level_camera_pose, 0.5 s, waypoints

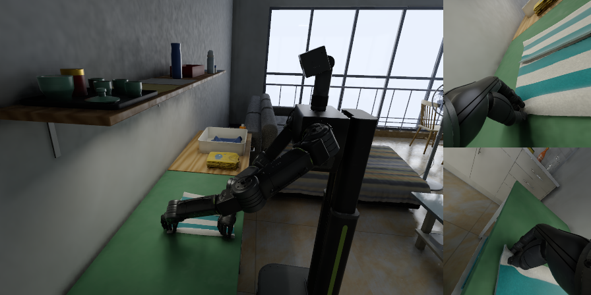R 48 704 845, 1 100 3, -41 3 -91, 4, tips 13 30 106, 18 47 107, 3 46 106, -11 45 103, -23 44 92. L -193 705 877, -4 99 9, 44 10 -89, 7, tips 12 -25 105, 18 -43 106, 3 -45 106, -10 -45 102, -23 -46 92. Base. Camera 1500, 1 35 94, 100 -2 0
R512676461501600503459503409004t500500500i500500500m500500500r500500500l500500500 L452676469496599509544510411007t500500500i500500500m500500500r500500500l500500500 B500500500

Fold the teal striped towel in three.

R512676462501600503459503409000t503534486i498480491m501488495r500494500l500497500 L451677470496599509544510411000t505463482i498518491m501511495r500506500l500506500
